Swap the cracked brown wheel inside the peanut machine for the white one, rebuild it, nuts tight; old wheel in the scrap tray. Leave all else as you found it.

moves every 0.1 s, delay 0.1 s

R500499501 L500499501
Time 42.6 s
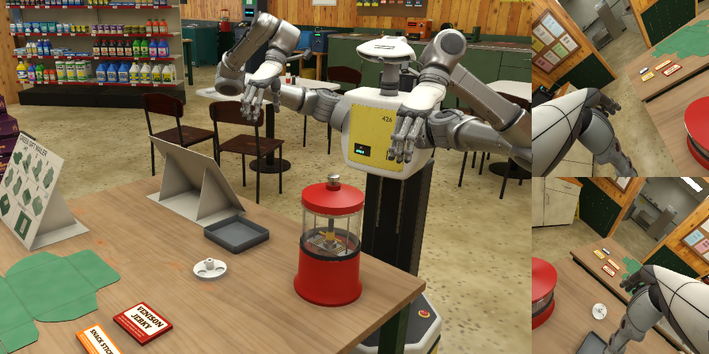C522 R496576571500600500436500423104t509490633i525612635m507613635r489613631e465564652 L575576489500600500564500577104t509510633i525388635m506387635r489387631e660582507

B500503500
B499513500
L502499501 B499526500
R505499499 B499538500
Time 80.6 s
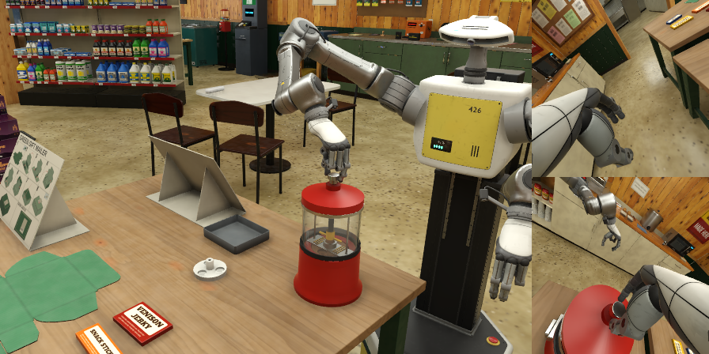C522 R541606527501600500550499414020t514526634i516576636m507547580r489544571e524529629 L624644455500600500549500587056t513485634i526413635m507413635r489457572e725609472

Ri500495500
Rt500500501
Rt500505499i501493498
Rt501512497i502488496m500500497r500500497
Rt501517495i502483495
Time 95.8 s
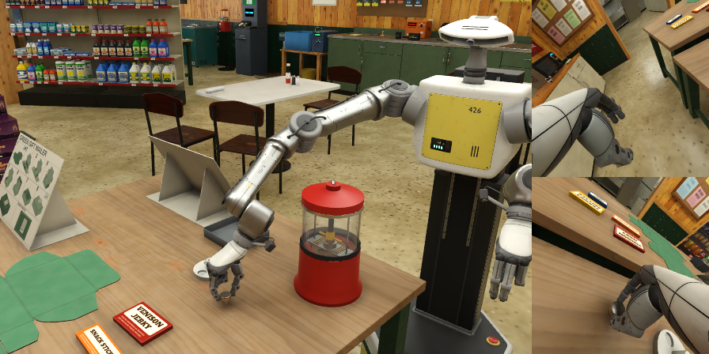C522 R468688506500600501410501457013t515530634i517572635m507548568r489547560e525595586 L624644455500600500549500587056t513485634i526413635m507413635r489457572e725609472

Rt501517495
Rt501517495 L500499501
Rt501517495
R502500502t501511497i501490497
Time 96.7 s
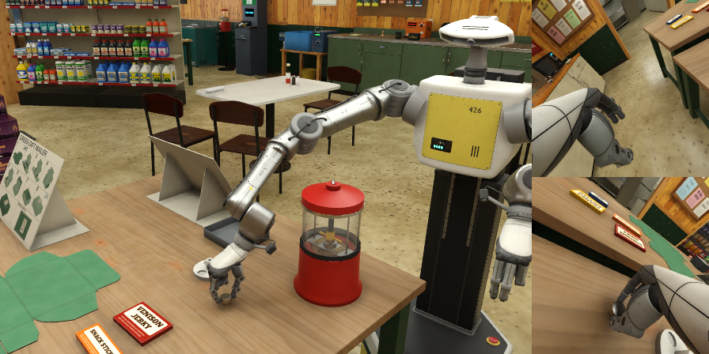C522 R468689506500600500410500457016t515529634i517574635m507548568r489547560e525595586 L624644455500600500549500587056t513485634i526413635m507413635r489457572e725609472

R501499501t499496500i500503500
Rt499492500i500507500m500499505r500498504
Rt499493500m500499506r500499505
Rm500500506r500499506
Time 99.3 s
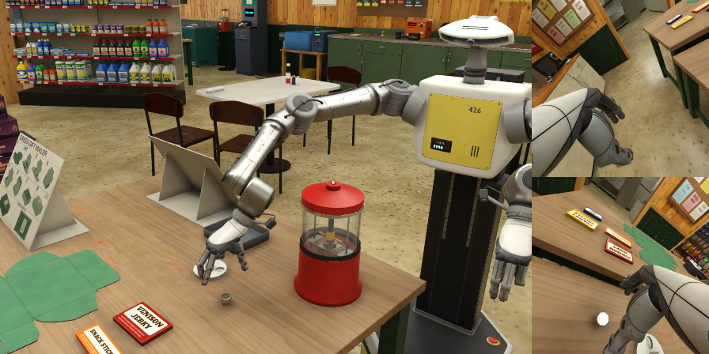C522 R468670506500600500410500457104t509490633i525611635m506608636r489544571e521581590 L624644455500600500549500587056t513485634i526413635m507413635r489457572e725609472

R503495502t501505501i500499500m500495500
R508486504500499500500t501508501i500496500m500490500
R514474505500498500500t502510501i500493500m500489500
R520462507500497500500t502510500i501494499m500490500e496466512
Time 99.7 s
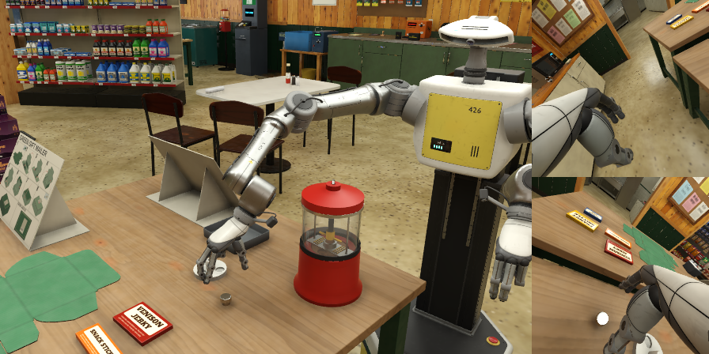C522 R470667507500600500410500456092t510496634i525605637m507604636r489544571e520575593 L624644455500600500549500587056t513485634i526413635m507413635r489457572e725609472

R525454508500497500500t502509500m500490500e497460514
R528450509501496500500t502509500i500496499m500489500e499458516
R528450509501496499500t502510500i500493500m500490500
R527450509501496499500t501509500i500491500m500495500
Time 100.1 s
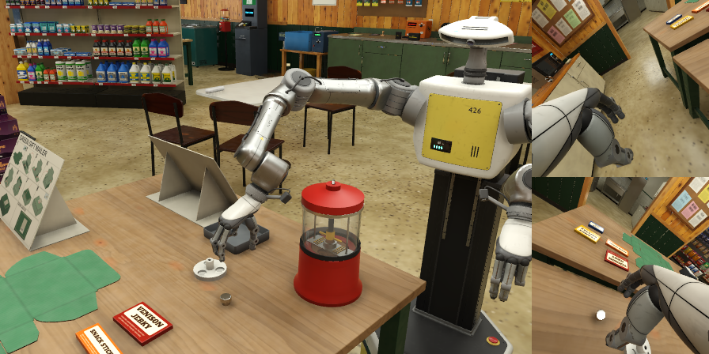C522 R480649510499600500413499451071t512508634i526599636m507592636r489544572e519557600 L624644455500600500549500587056t513485634i526413635m507413635r489457572e725609472

R527450509501496499500t500503500i500490500m500497500
R528450509501495499500t500502500i500497500
R528450509501495499500t500501500i500496500
R528450509500496499500t500502500i500499500m500498500
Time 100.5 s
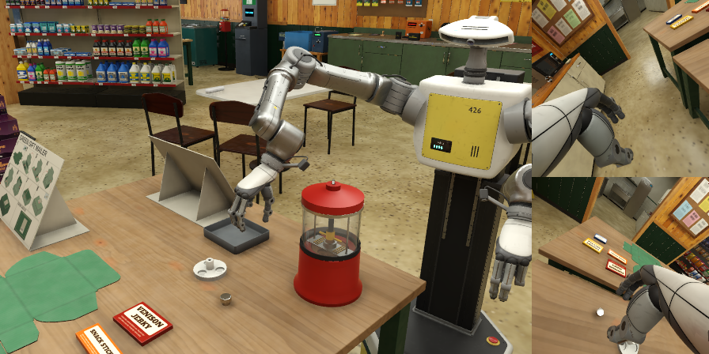C522 R491629513499600500416499446059t513514634i526589636m506587636r489544572e520544609 L624644455500600500549500587056t513485634i526413635m507413635r489457572e725609472

R529451509500496499500t500499500i500500499m500499500
R532454510501496499500t500500499i500499500e508475515
R538459512501495499500t500501500e509475513
R545469513501495499500t500501500
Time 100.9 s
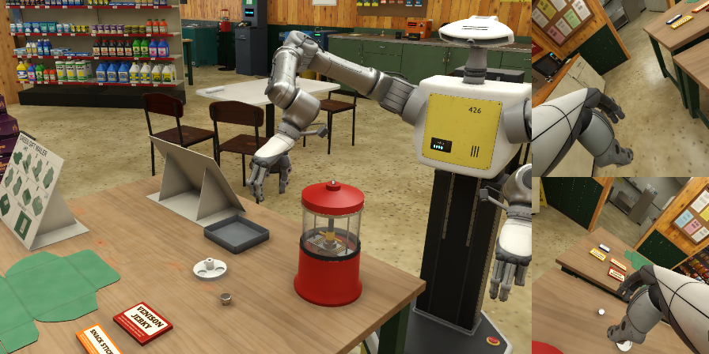C522 R503610516499600499419499442057t513514634i526588635m506586636r489544572e523533617 L624644455500600500549500587056t513485634i526413635m507413635r489457572e724609472

R550480515501495499500i500499500
R553490516501495499500
R553495516501496500500
R551498516501496500500
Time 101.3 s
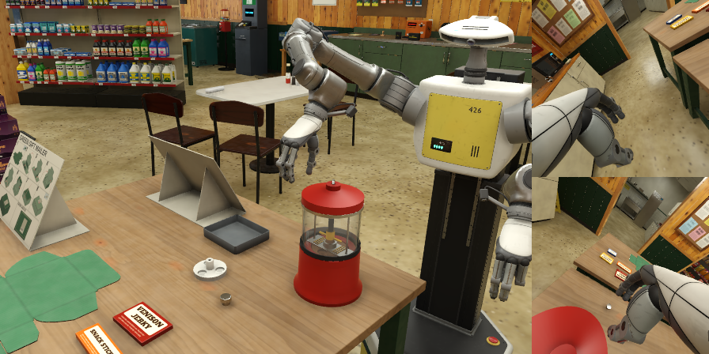C522 R523603522499600499423499436055t513515634i526587636m506586636r489544572e526526621 L624644455500600500549500587056t513485634i526413635m507413635r489457572e724609472

R546499514501496499500e507489497
R534499511
R522499507
R510500504
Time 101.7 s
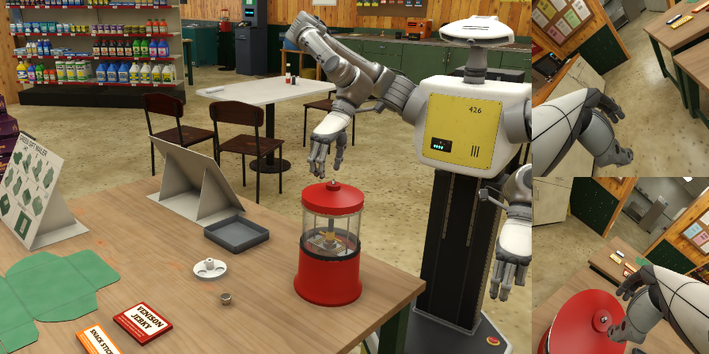C522 R539602527499600500426499433055t513515634i526587636m506586636r489544572e528522621 L624644455500600500549500587056t513485634i526413635m507413635r489457572e724609472

R503500502
R500499501500499500500
R500499501
hold
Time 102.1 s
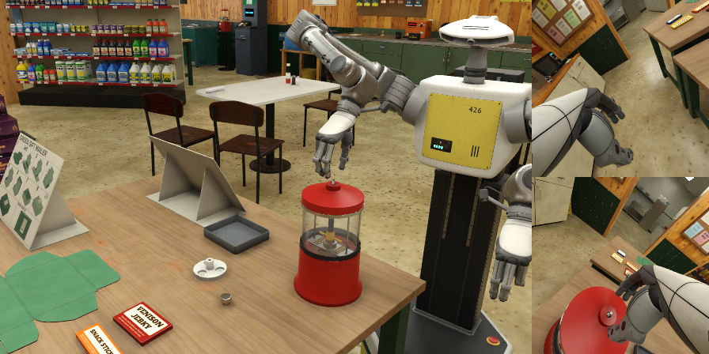C522 R541603527500600500426500432055t513515634i526587636m506586636r489544572e528522621 L624644455500600500549500587056t513485634i526413635m507413635r489457572e724609472

hold
R500507501
R500515501500500499500
R500521501
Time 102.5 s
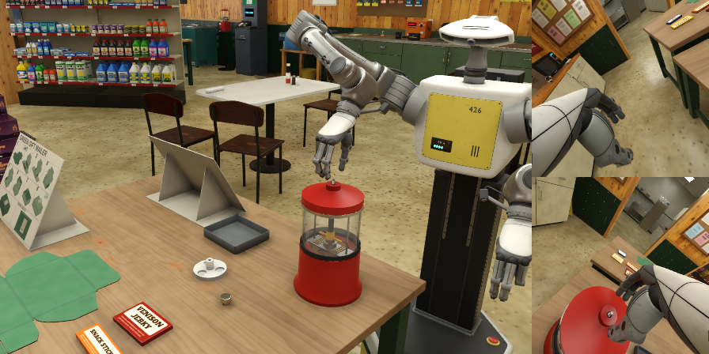C522 R541606527500600500426500432055t513515634i526587636m506586636r489544572e528524620 L624644455500600500549500587056t513485634i526413635m507413635r489457572e724609472

R500520501
R501516501
R501511502
R500505502
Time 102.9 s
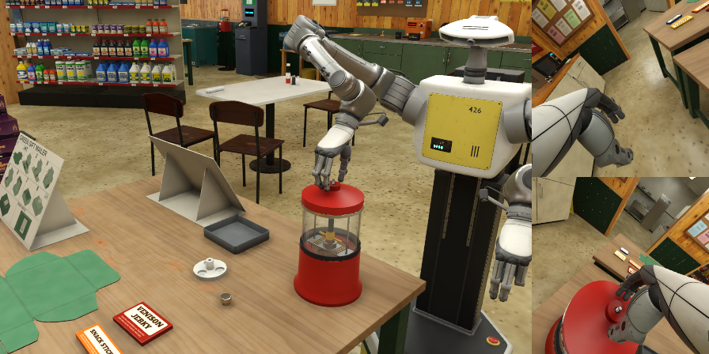C522 R541613527501600500426501432055t513515634i526587636m506586636r489544572e526526618 L624644455500600500549500587056t513485634i526413635m507413635r489457572e724609472

hold
R500500501
hold
Rt500502500i500498500m500498500
Rt501505500i500495500m500494500
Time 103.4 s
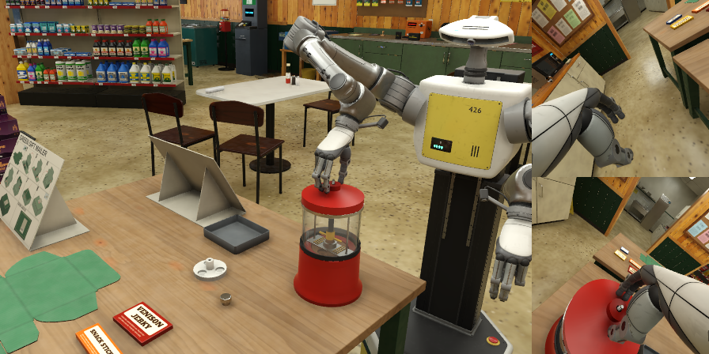C522 R541613527501600500426501432055t513515634i526586636m506586636r489544572e526527617 L624644455500600500549500587056t513485634i526413635m507413635r489457572e724609472

Ri500495500
Rt501504500i500494500m500494500
Rt501504500i500494500m500494500
Rt501504500i500494500m500494500
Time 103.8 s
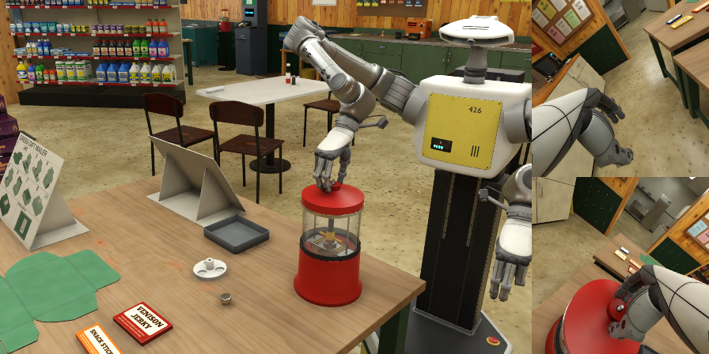C522 R541613527501600500426501432042t514521634i526579636m506578636r489544572e526527617 L624644455500600500549500587056t513485634i526413635m507413635r489457572e724609472

Rt501504500i500494500m500494500
Rt501504500i500494500m500494500
Rt500499500i500494500m500494500
Ri500499499m500497499
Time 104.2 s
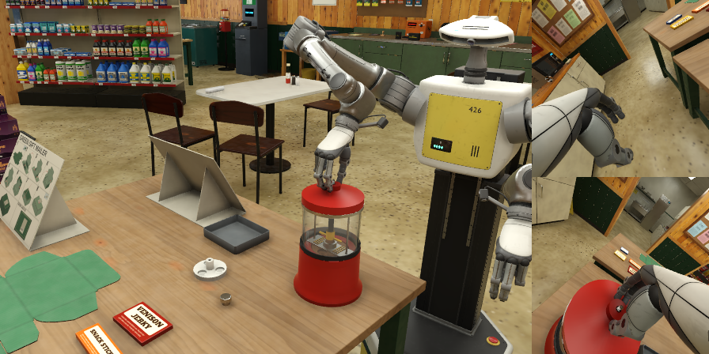C522 R541613527500600500426500432035t514522634i526573636m506573636r489544572e526526617 L624644455500600500549500587056t513485634i526413635m507413635r489457572e724609472

Rt501512498i499494498m500495498r500500499
Rt502524495i498490497m500491496r500500497
R501498502t503531491i498486496m500487495
R501492501t503529491i498486496r500500497
R500483501t503529491i498484495m499485494r500500497
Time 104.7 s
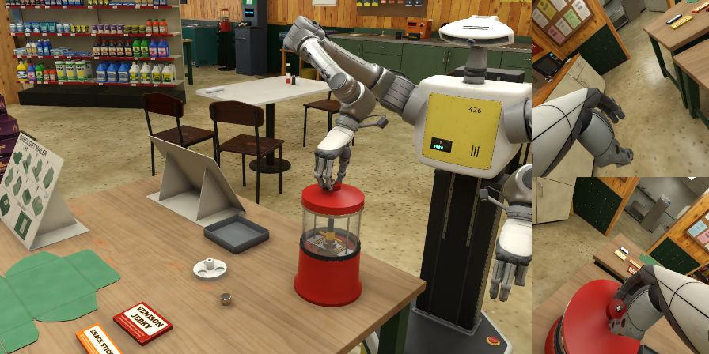C522 R541613527501600500426501432031t514525634i526573635m507573635r489544568e526526618 L624644455500600500549500587056t513485634i526413635m507413635r489457572e724609472

R500470501t502528492r500500497e506489508
R501461501t502528492r500500497
R502460501t502529491m500486495r500501497
R499467502t502529491i498484496r500501497
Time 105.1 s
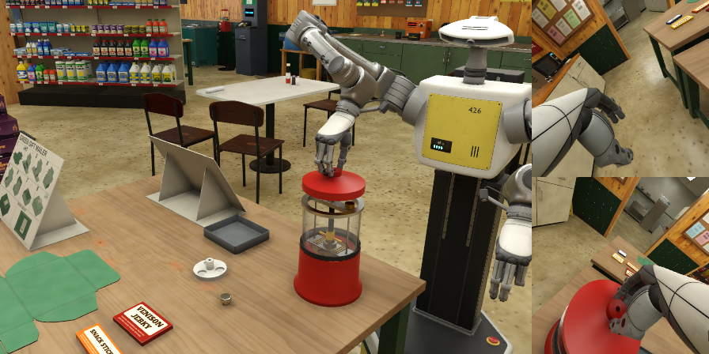C522 R541599527500600500426501432031t514525634i526573635m506572635r489544565e529522622 L624644455500600500549500587056t513485634i526413635m507413635r489457572e725609472

R488480505500501500500t502529491r500501497
R475492511500502500500t502529491r500501497
R461498517500503500500t502529491
R453499521500504500500t502529491r500501499e492511526
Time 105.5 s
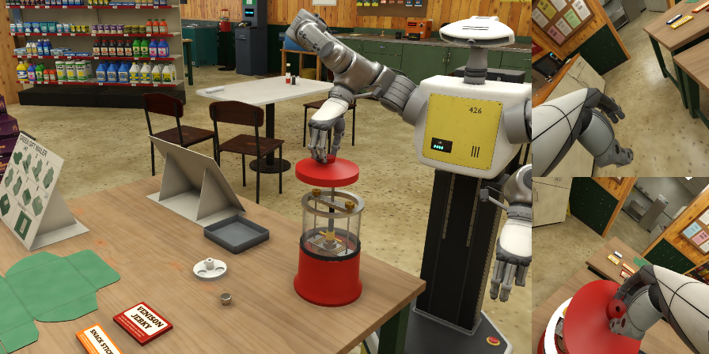C522 R534594530501600500425501434031t514525634i526573636m507572635r489545561e528522627 L624644455500600500549500587056t513485634i526413635m507413635r489457572e724609472

R448499522500505500500t502529491r500501499e493511526
R448499522499505500500t502529491e493512524
R448501522500505501500t502529491e493514522
R449504522500505501500t502529491e494514518
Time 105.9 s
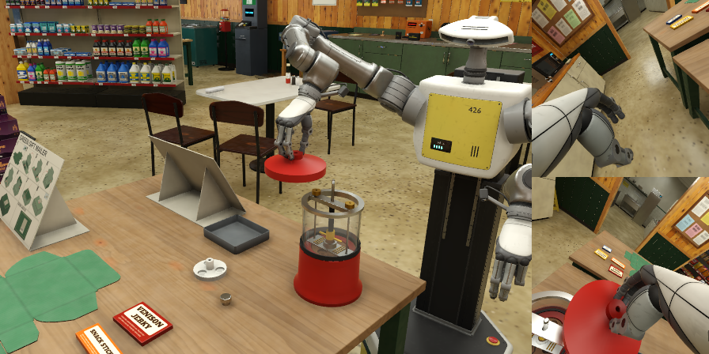C522 R510595539501600500420501439031t514525634i526573636m507572635r489546560e524528641 L624644455500600500549500587056t513485634i526413635m507413635r489457572e725609472

R451512520500505501500t502529491e494514514
R453520519500505500500t502529491e493515509
R456528518500505500500t502529491e493515505
R460534517500505501500t502529491
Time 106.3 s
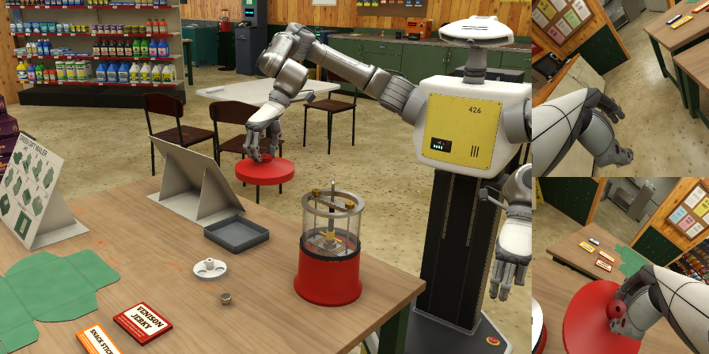C522 R490603547501600500416501445031t514525634i526573636m507572635r489546560e522534646 L623644455500600500549500587056t513485634i526413635m507413635r489457572e725609472

R463537517499505501500t502529491
R463538516499505501500t502529491
R463538516500505501500t502529491
R463538515500504501500t502529491
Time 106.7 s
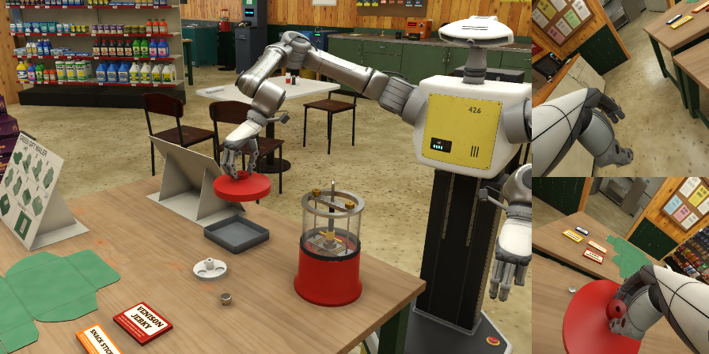C522 R474619554501600500413501451031t514525634i526572636m507572635r489546560e519541647 L623644455500600500549500587056t513485634i526413635m507413635r489457572e725609472

R464538515499504501500t502529491
R464538515499505501500t502529491
R463538515499505501500t502529491
R464537515500505501500t502529491e492522484
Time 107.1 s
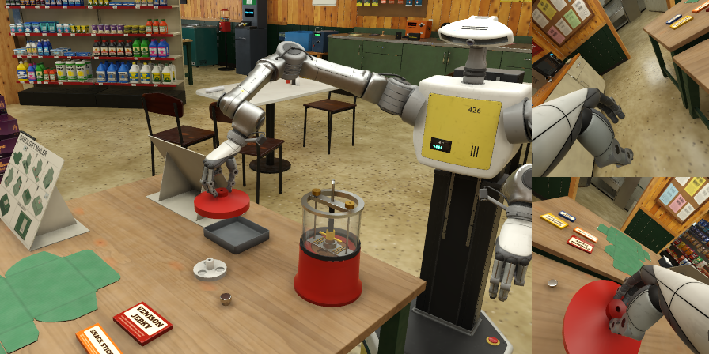C522 R458635560501600500410501457031t514525634i526573636m507572635r489546560e515550644 L623644455500600500549500587056t513485634i526413635m507413635r489457572e725609472

R464537515500505501500t502529491e492525483
R464537514499505501500t502529491e492530484
R463538515499505501500t502529491e491537483
R463538515499504501500t502529491e492540482
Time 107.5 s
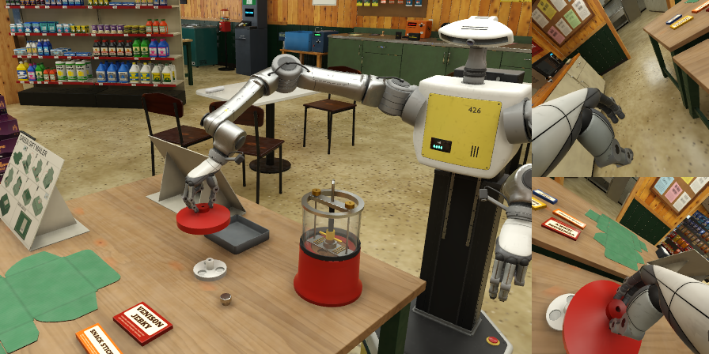C522 R444650566501600500407501462031t514525634i526573636m507572635r489546560e513558640 L623644455500600500549500587056t513485634i526413635m507413635r489457572e725609472

R464538514499504501500t502529491
R465538513499505501500t502529491
R472538510500504501500t502529491
R481537507500503501500t502529491
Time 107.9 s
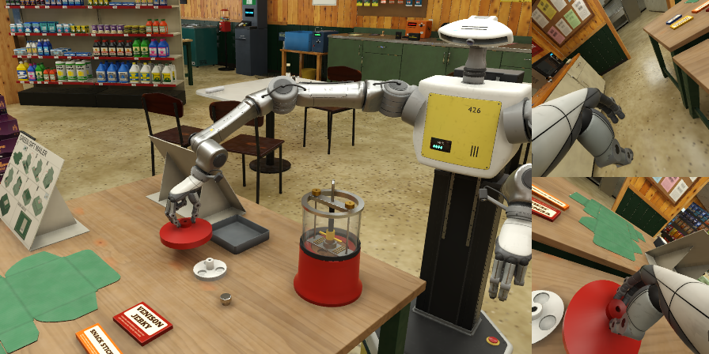C522 R428668572502600501405502469031t514525634i526573636m507572635r489546560e511580632 L623644455500600500549500587056t513485634i526413635m507413635r489457572e725609472

R492534504t502529491i498484495
R499528501t502529491
R502519499t502529491m500487495
R503511498t502529491
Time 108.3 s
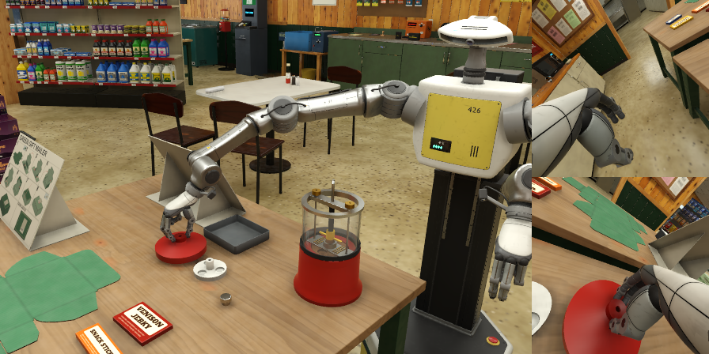C522 R425680574501600500405501470031t514525634i526572636m507572635r489546560e512592628 L623644455500600500549500587056t513485634i526413635m507413635r489457572e725609472

R503504499t502529491
Rt502529491
Rt502529491
Rt502529491
R502498500500500500500t502529491
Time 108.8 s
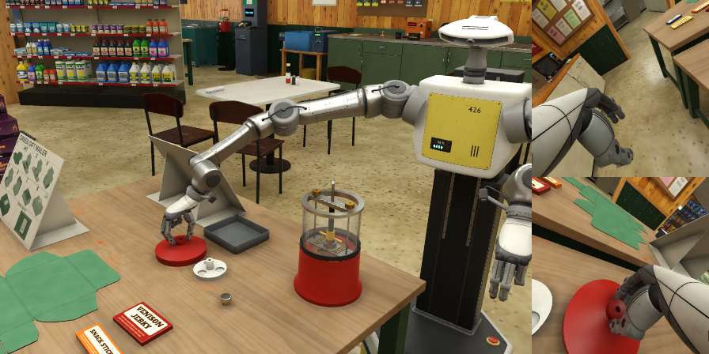C522 R425681573500600500405500470031t514525634i526572636m507572635r489546560e512593628 L623644455500600500549500587056t513485634i526413635m507413635r489457572e724609472

Rt502529491
Rt502529491
Rt502529491
Rt502529491
Rt502529491
Rt502529491
Rt502529491
Rt502528492i497485496m499488496
Rt501514497i499493498m499494498
Rt500499500i501500500m501500500
Ri501500500m501500500
Ri500501500m500501500
Rt500500499
Rt500499500i499502500m500502500
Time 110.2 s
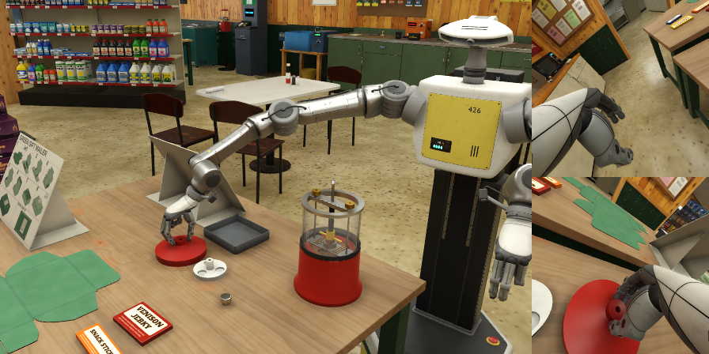C522 R425681573500600500405500470036t514522634i527574636m507574636r489546560e512593628 L623644455500600500549500587056t513485634i526413635m507413635r489457572e725609472

Rt499496500i499506500m500506500r500499501
Rt499493500i499510499m500510499r500498505
Rt499492500i500511500m500511500r500499507
Rt499495500i500507500m500507500r500500507
Rt500499500r500499506
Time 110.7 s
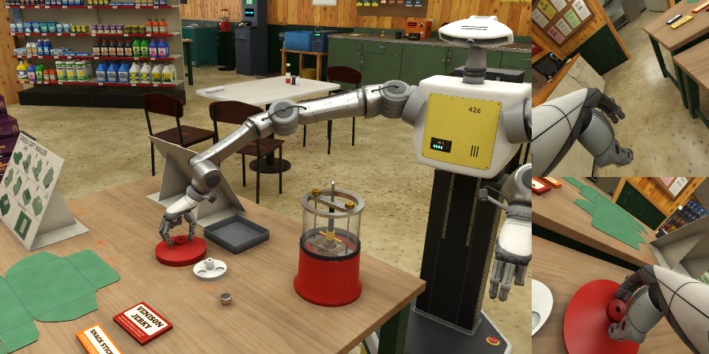C522 R425681573500600500405500470054t513515634i526585636m507585635r489545566e512593628 L623644455500600500549500587056t513485634i526413635m507413635r489457572e725609472

hold
R502492501r500499503
R502483500
R502471500
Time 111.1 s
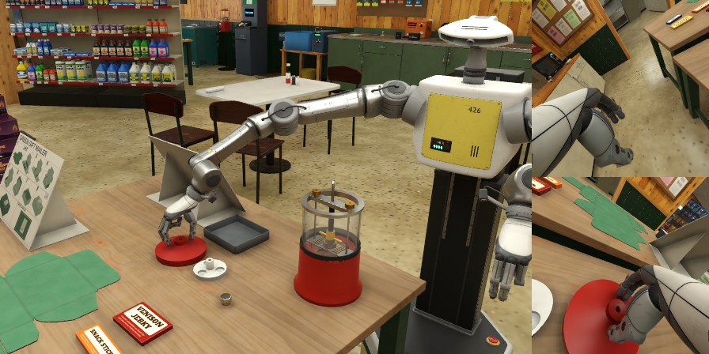C522 R425680573500600500405500470055t513515634i526586636m507586636r489544571e511591629 L623644455500600500549500587056t513485634i526413635m507413635r489457572e725609472

R503462499
R502461500
R502470500
R502482501
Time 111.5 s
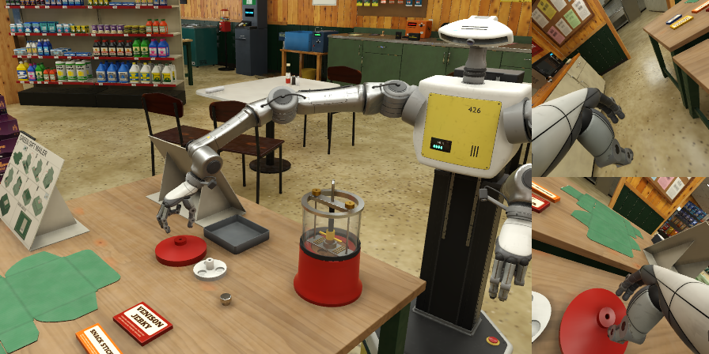C522 R425668573500600500405500470055t513515634i526586636m507586636r489544571e511582632 L623644455500600500549500587056t513485634i526413635m507413635r489457572e725609472

R501491501
hold
hold
R502499500
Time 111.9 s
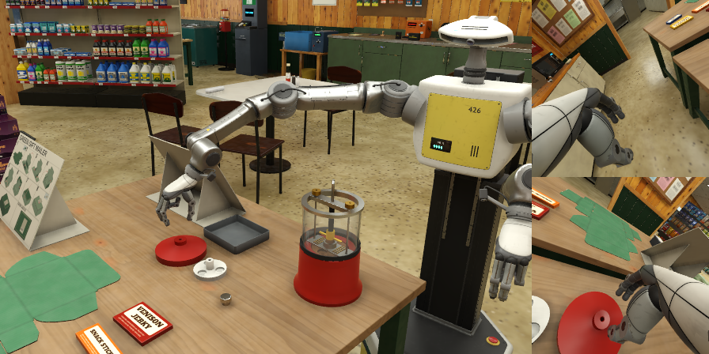C522 R425663573500600500405500470055t513515634i526586636m507586636r489544571e511579633 L623644455500600500549500587056t513485634i526413635m507413635r489457572e724609472

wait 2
R503498499
hold
R502498499
hold
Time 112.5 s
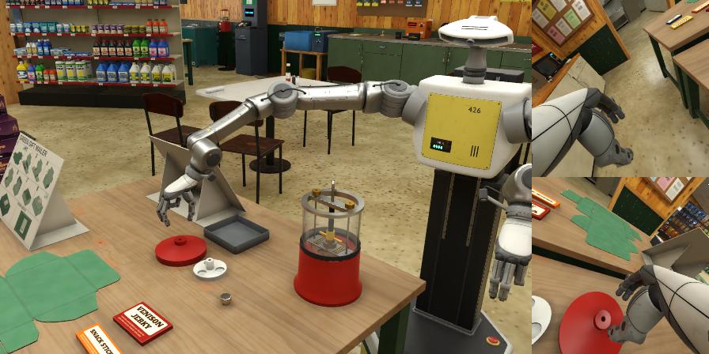C522 R425663573500600500405500470055t513515634i526586636m507586636r489544571e511579633 L623644455500600500549500587056t513485634i526413635m507413635r489457572e724609472

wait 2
Rt499497501i498505501m499494497
Rt498489501i496513501m498480486
Rt497481500i494521500m499467467
Rt497479498i494520498m500468454
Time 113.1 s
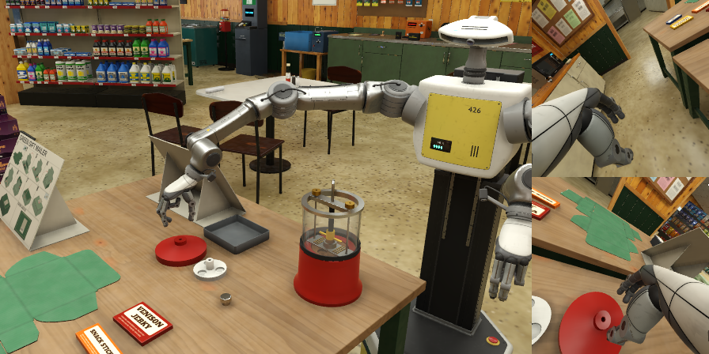C522 R425663573500600500405500470062t511505635i522600637m505565620r489544571e511579633 L623644455500600500549500587056t513485634i526413635m507413635r489457572e725609472

Ri494512497m502482462
hold
Rm500499492
Rm500500497
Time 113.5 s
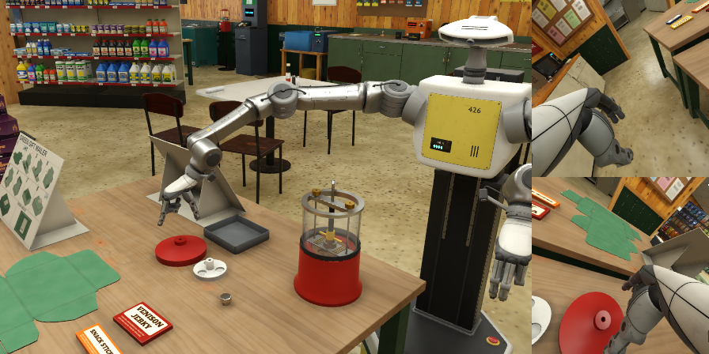C522 R425663573500600500405500470071t509490633i516608635m507547582r489544571e511579633 L623644455500600500549500587056t513485634i526413635m507413635r489457572e725609472

R504497500500501500500t501505501i499500500
R511491497500506500500t501508501i500497500
R520485494500511500500t502511501i500494500
R527479491500516500500t502511500i501491500
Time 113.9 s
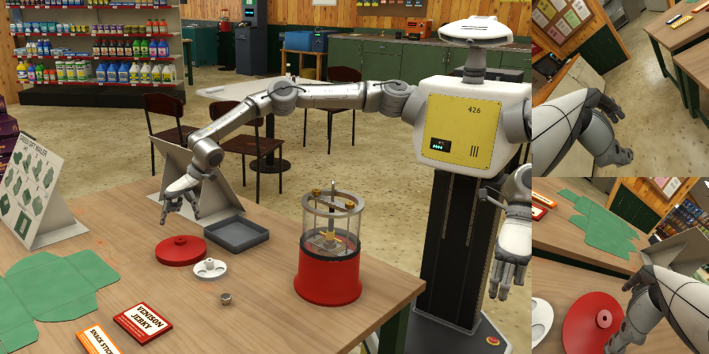C522 R429661571501600500403500477061t510498634i516604636m507547580r489544571e511573632 L623644455500600500549500587056t513485634i526413635m507413635r489457572e725609472

R531476491500518500500t502510500i500490500
R532475491501519500500t502510500i500490500
R532476491501520500500t502510500i500490500e506470481
R532476490501520500500t502510500i500490500
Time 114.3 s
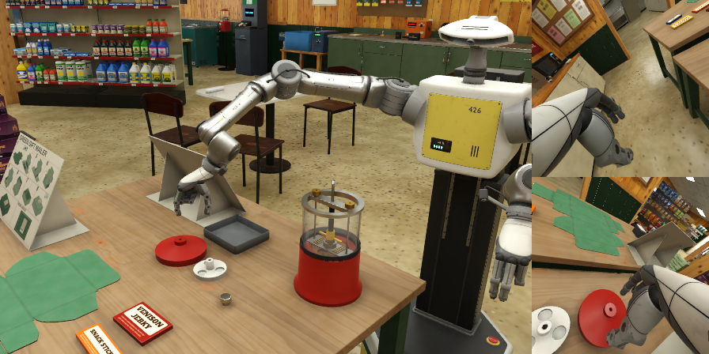C522 R441652567500600499400500504042t512511634i516592636m507547580r489544571e513558628 L624644455500600500549500587056t513485634i526413635m507413635r489457572e725609472

R532475490501520500500t502510500i500490500
R532475491501520499500t502509500i500489500
R532476491501519499500t499498500i500498500e504490486
R532477490502519499500t500506499i501491498m500500498r500500499e504493485
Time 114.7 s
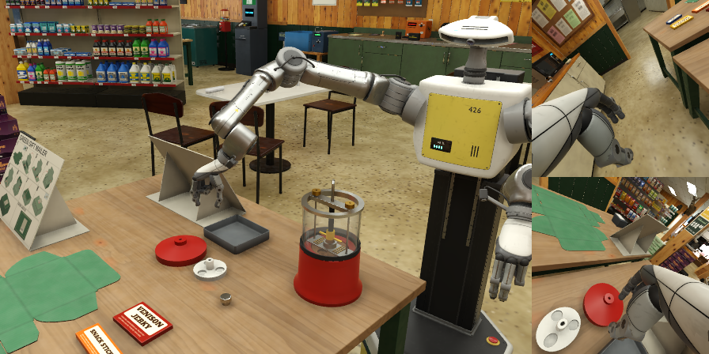C522 R454642563499600498405500531027t514521634i516580636m507547580r489544571e515549624 L624644455500600500549500587056t513485634i526413635m507413635r489457572e724609472

R532477491502520499500t500497500i500497500m500500499r500499500
R532477490501520499500t500502500m500500501
R532477490500519499500m500500501r500500501
R532476490501519499500t501512498i501489497m500500499r500501499
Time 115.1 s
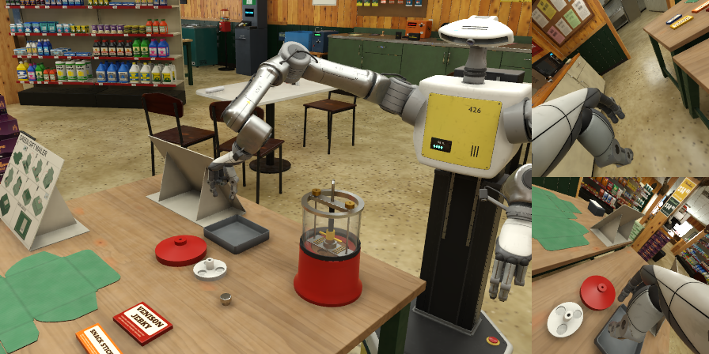C522 R466634559499600499417500556026t514521634i517578636m507547580r489543571e518545619 L624644455500600500549500587056t513485634i526413635m507413635r489457572e724609472

R532477490501520499500t500501500i499499499m500501500r500501500
R532477490501520499500t500501500i499500500m500500501
R532477490501519499500i499506501m500500501
R532476491501519499500
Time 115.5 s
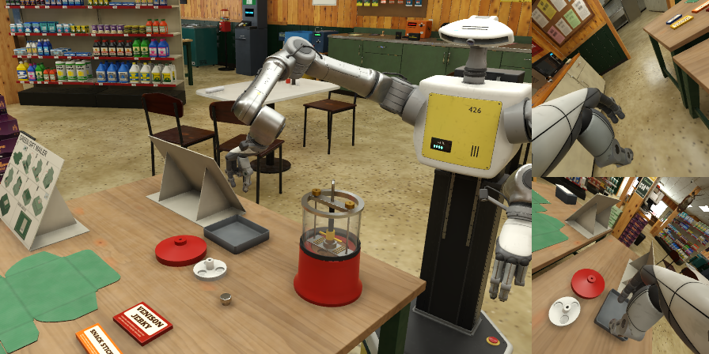C522 R479624555499600499435500576021t514524634i516576635m507547580r489544571e521541612 L624644455500600500549500587056t513485634i526413635m507413635r489457572e724609472

R532477491500520499500
R532477490500520499500e511491479
R532477490501520499500e512490477
R532476490501520500500e511492480
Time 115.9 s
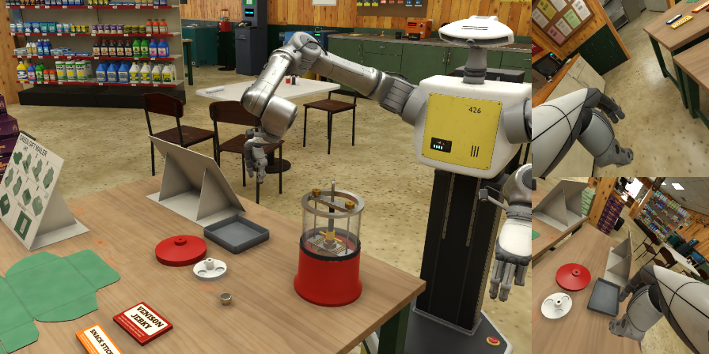C522 R490617551499600499455500589022t514524634i516577635m507547580r489544571e523538608 L624644455500600500549500587056t513485634i526413635m507413635r489457572e725609472

R532477491500520500500e508496483
R532480491500519499500e508498484
R532482491500519499500
R533485490500519499500
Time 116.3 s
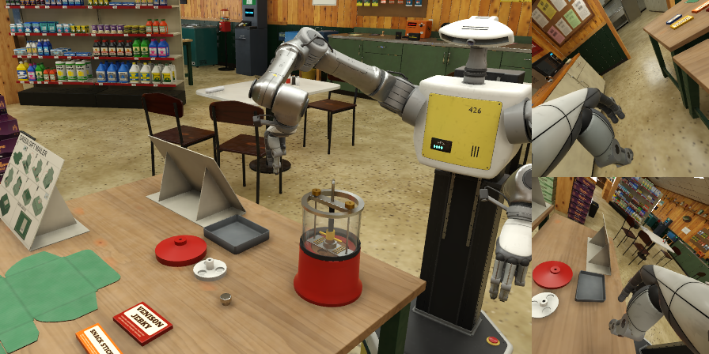C522 R504607547499600500485500599022t514524634i516577635m507547580r489544571e528534601 L624644455500600500549500587056t513485634i526413635m507413635r489457572e725609472

R535487489500520499500
R536491489500520499500
R537494489500519499500
R537497490500519499500
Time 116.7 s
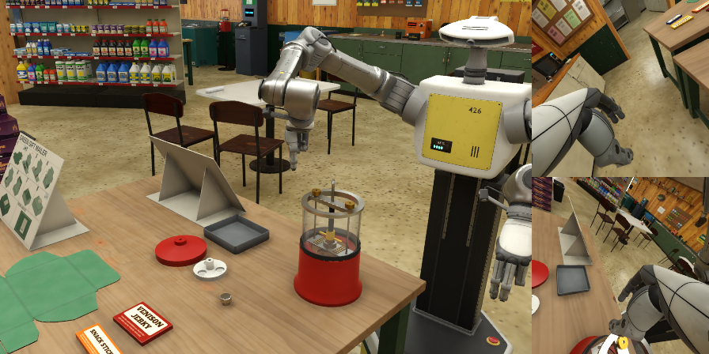C522 R518603542499600500512500599022t514524634i516577635m507547580r489544571e530534596 L624644455500600500549500587056t513485634i526413635m507413635r489457572e725609472

R536499490500519499500
R530500492499516498500e503503490
R522499494499511498500
R512499498499506499500
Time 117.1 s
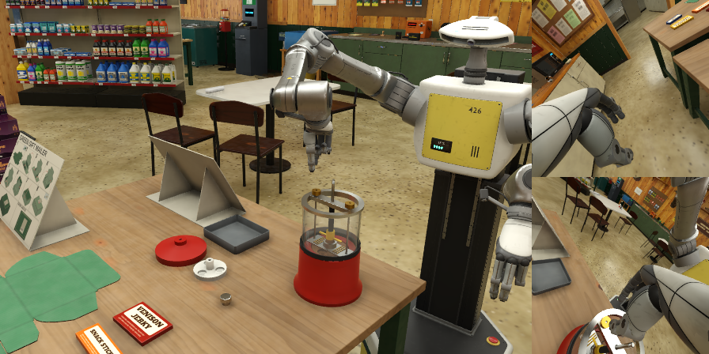C522 R529603538499600500532500595022t514524634i516577635m507547580r489544571e531534594 L624644455500600500549500587056t513485634i526413635m507413635r489457572e725609472

hold
hold
R500499501500500499500
hold
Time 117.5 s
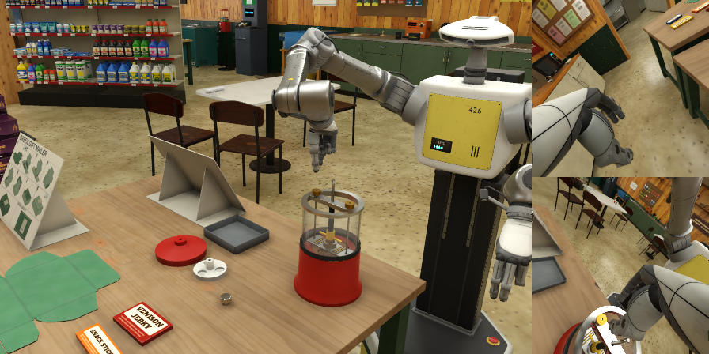C522 R531603538500600500536500593022t514524634i516577635m507547580r489544571e531534593 L624644455500600500549500587056t513485634i526413635m507413635r489457572e725609472

hold
hold
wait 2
R499500503
hold
